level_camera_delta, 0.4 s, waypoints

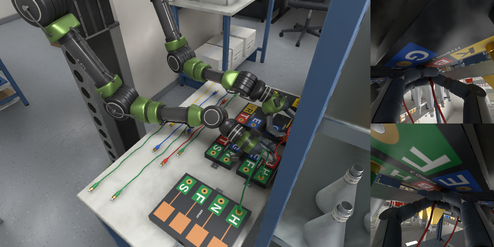R 246 650 514, 79 61 -2, -17 25 95, 0, tips 0 -6 128, 12 0 127, -12 14 132. L 313 651 605, 30 63 -71, 95 -25 18, 0, tips 0 8 128, 12 2 127, -12 -13 132. Base. Camera 689, -5 69 73, 100 7 0

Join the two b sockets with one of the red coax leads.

R486493502500500501518t500489501i500516502m500506498 L493492512501500500518t500510501i500483502m500493498 B500500500
